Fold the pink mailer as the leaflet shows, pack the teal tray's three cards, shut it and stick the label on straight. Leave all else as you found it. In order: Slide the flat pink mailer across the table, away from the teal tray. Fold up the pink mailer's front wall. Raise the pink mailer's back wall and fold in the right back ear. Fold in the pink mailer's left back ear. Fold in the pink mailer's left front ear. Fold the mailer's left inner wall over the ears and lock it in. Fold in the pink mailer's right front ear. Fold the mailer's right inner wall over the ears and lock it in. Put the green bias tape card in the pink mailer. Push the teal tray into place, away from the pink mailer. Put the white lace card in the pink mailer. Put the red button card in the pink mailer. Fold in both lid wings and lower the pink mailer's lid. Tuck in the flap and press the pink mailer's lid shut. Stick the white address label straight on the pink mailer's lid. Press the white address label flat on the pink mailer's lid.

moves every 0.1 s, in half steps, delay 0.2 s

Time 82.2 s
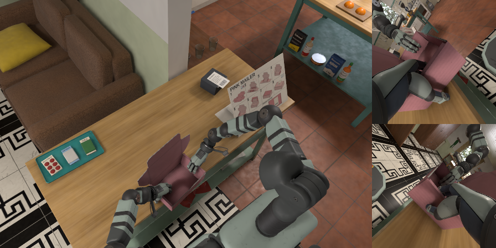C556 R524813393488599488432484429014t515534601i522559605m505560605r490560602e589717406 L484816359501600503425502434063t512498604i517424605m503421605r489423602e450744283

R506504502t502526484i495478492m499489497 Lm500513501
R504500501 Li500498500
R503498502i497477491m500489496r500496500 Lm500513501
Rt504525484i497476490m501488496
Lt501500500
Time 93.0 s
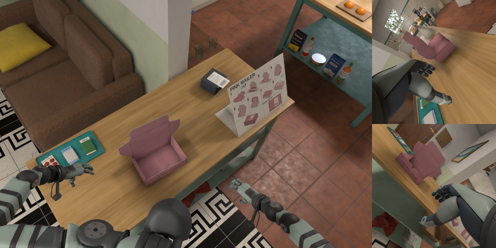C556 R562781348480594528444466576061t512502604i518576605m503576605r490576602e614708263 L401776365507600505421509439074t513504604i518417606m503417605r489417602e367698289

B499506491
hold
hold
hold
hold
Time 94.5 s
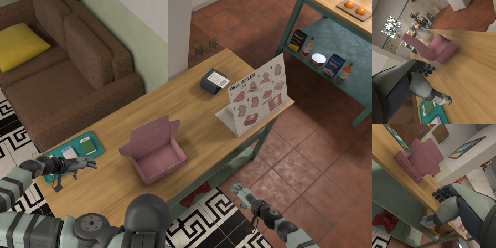C556 R562781345481594529449466579061t512502604i518576605m503576605r490576602e609708257 L402776371507600505418509444074t513504604i518417606m503417605r489417602e364698296

hold
hold
hold
hold
hold
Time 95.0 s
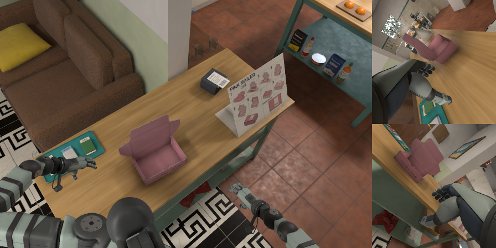C556 R562781345481594529449466579061t512502604i518576605m503576605r490576602e609708257 L402776371507600505418509444074t513504604i518417606m503417605r489417602e364698296

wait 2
L488510541504502505500t500497500i500502500m500503500r500502500
L475524585508502509500t500494501m500501500r500503500
L471532605510504510500t500480501i499510501m500506500
L468530606510504510500t499500500i500501500m500501500r500501500
L468528601509504512500t500491500i500505501m500504500
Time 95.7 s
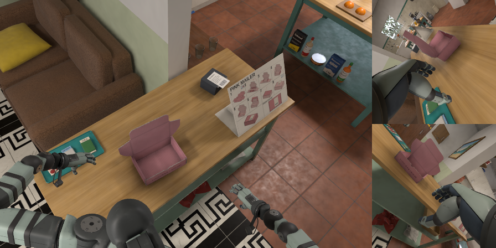C556 R562781344481594529449466579061t512502604i518576605m503576605r490576602e609708257 L400779379504600508417508445070t513502605i518418606m503419605r489418602e364701303

L469526600511502513500t500509499i500497499m500499500
L469526600511502513500
L469526600510502510500i500497499m500498500
L474526591508502509500
L477526581508502509500
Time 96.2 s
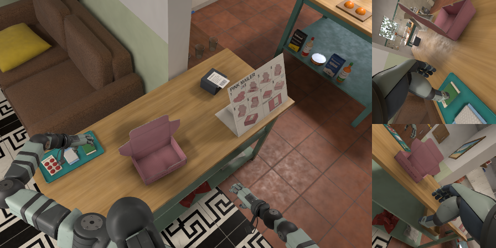C556 R562781344482594529449466579061t512502604i518576605m503576605r490576602e609708257 L391787408494598517415504448064t513498605i517422606m503421605r489420602e370715326

L481518563507502508500
L489504533
hold
hold
hold
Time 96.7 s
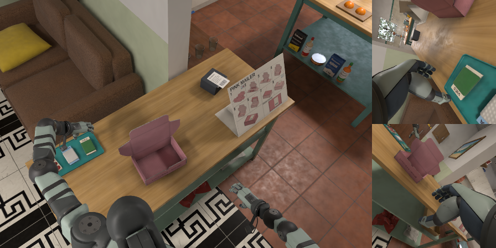C556 R562781345482594529449466579061t512502604i518576605m503576605r490576602e609708256 L386792428489597522413501450068t513501605i517420605m503420605r489420602e385723346

L499500497502500501500
L501502498i500501500m500501500r500501500
L501526494500498500500t500498500i500502500r500502500e496506491
L502556485500496500500t500485501i500508501m500504500
L500572479500496500500t500499500i500501500m500501500
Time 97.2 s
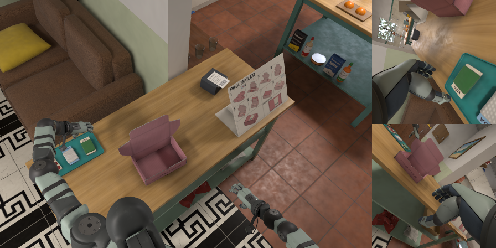C556 R562781345482594529449466579061t512502604i518576605m503576605r490576602e609708256 L385792427488597523413501450068t513501605i517420605m503420605r489420602e385724346

L498570483502496501500
L500560488t500506499
L501548494
L502526497
L502508497
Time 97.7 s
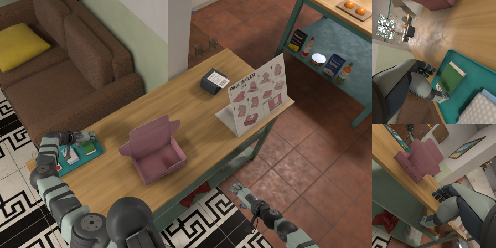C556 R562781345482594529449466579061t512502604i518576605m503576605r490576602e609708256 L385809424487597523415501447063t513498605i518423605m503422605r489421602e385730343

hold
hold
hold
L501498498
L501500498
